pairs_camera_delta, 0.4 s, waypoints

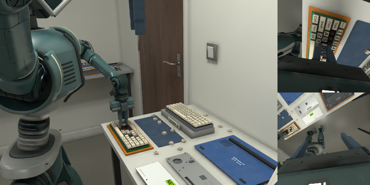R -3 -147 584, 6 95 32, 10 31 -94, 110. L -75 147 1297, 6 95 32, 93 -17 32, 17. Base. Camera 599, -6 -95 -32

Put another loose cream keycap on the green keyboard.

R: position x=+0 y=+0 z=+0 | L: position x=-2 y=+5 z=+3 rotation rx=+0.0 ry=+0.0 rz=+0.1 grip=-8 | base forward=+0 left=+0 turn_left=+0.0
